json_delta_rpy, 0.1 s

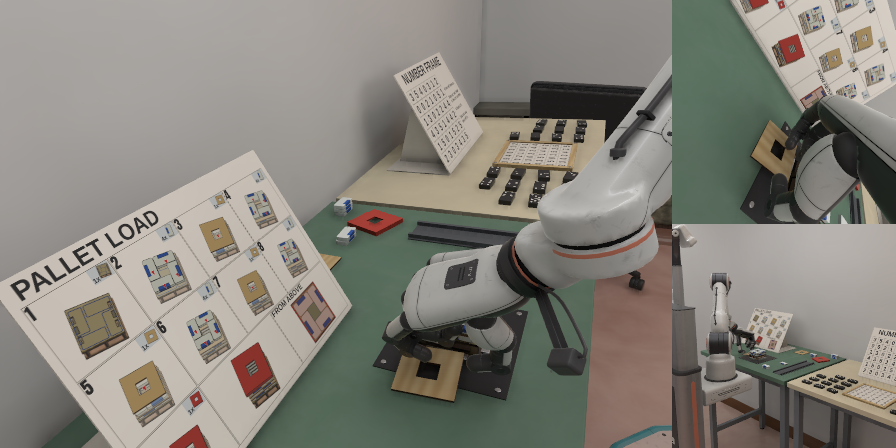R 541 348 26, 5 -34 -94, 100 7 3, 25, tips 24 34 155, 24 99 157, 9 62 105, -14 57 93, -30 55 84. Base. Camera 419 871 483, 41 -81 -42, -90 -42 -9

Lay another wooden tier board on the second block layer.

{"arm": {"position": {"x": 0.0, "y": 0.2, "z": -3.4}, "rotation": {"roll": 0.3, "pitch": 0.0, "yaw": 0.0}, "grip": 0.12}}
